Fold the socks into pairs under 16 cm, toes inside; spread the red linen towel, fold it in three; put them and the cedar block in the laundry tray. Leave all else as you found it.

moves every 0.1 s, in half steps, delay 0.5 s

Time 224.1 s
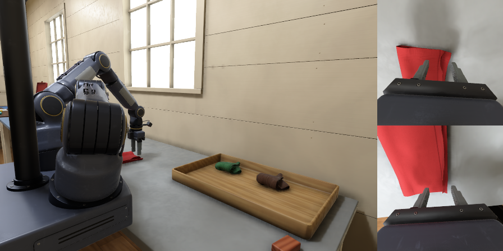C510 R386599508497600503565504424055e419514439 L431599546498600503565504424056e400483501

R501536496 L505534495
R501538496 L505538496500500500503
R500534494 L503534497
R501522496502500499481 L501522498500500500483
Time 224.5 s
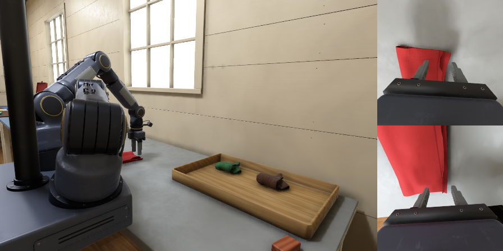C510 R386599508497600503565504424055e419514439 L432599546498600503565504424056e400483501

R496510501 L497508503
R491502507500500500463 L491502507500500500461
R490504509500500500500 L488502510
R491504507502500499460 L490502509498500501490
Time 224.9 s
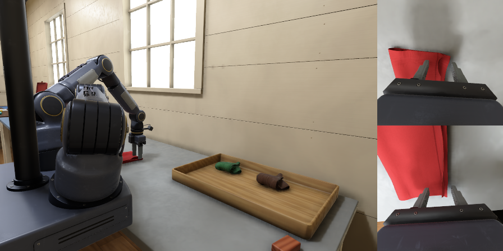C510 R386606507497600503565504424055e418518439 L432606546498600503565504424056e402488503

R491504507504500501490 L490504509500500500490
R489504507505500503491 L488504510500500500490
R490504509507500502495 L487504512500500500490
R489504507507500502500 L487504512500500500490
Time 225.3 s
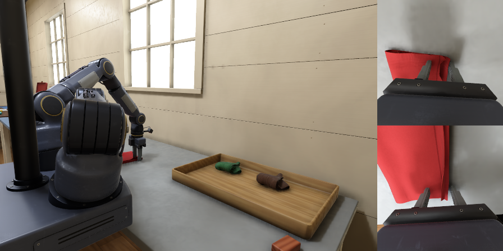C510 R385608508497600503565504424045e418522439 L432608547498600503565504424037e403490504

R495504504 L491504505498500501492
L496504499498500501492
L497504497500500500492
L497504497500500500492
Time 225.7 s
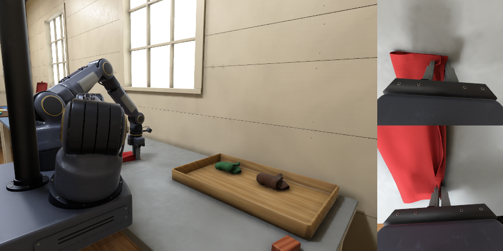C510 R383608511496600506565507424005e417526439 L430608549498600503565504424027e401491505

hold
hold
hold
hold
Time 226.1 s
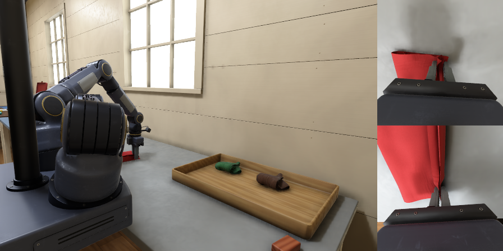C510 R382608512495599509565510425004e417526439 L428608551498600503565504424015e400491506

R504488493498500499500 L500486494
R510466491495500497500 L506464490498500501500
R517428487490500494500 L517428485498500499495
R527398478488498493500 L524400481497498497500
R541394470490494494500 L527396478497494497500
R551406461493488496500 L529408477498488499500
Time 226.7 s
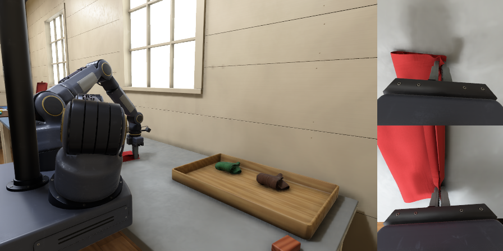C510 R382608512495599509565510425004e417526439 L428608551498600503565504424007e400491506

R567420450497482497500 L534420474498480499500
R581428440499474498500 L538428473500474500500
R593430433500470500500 L540430472500470500500
R597434430498468499500 L541432470500468500500
